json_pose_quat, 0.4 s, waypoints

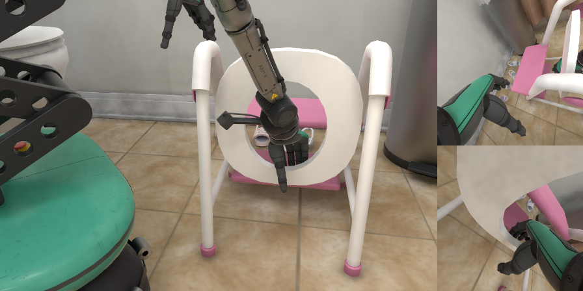R 557 -158 166, 7 -16 -99, 73 68 -5, 71, tips 15 4 125, 21 90 126, 4 90 125, -12 91 122, -27 93 108. L 462 68 442, 0 0 -100, -100 0 0, 96, tips 15 12 123, 21 -106 124, 4 -106 125, -13 -107 122, -28 -104 102. Camera 81 -658 583, 47 76 -44, 84 -54 -4
{"right": {"position": [0.557, -0.158, 0.166], "rotation": [0.064, 0.394, 0.915, -0.058], "gripper": 0.071, "thumb": [0.015, 0.004, 0.125], "index": [0.021, 0.090, 0.126], "middle": [0.004, 0.090, 0.125], "ring": [-0.012, 0.091, 0.122], "little": [-0.027, 0.093, 0.108]}, "left": {"position": [0.462, 0.068, 0.442], "rotation": [0.001, -0.707, 0.707, 0.000], "gripper": 0.096, "thumb": [0.015, 0.012, 0.123], "index": [0.021, -0.106, 0.124], "middle": [0.004, -0.106, 0.125], "ring": [-0.013, -0.107, 0.122], "little": [-0.028, -0.104, 0.102]}}

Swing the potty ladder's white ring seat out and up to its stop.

{"right": {"position": [0.534, -0.180, 0.164], "rotation": [0.047, 0.390, 0.914, -0.100]}, "left": {"position": [0.461, 0.068, 0.442]}}
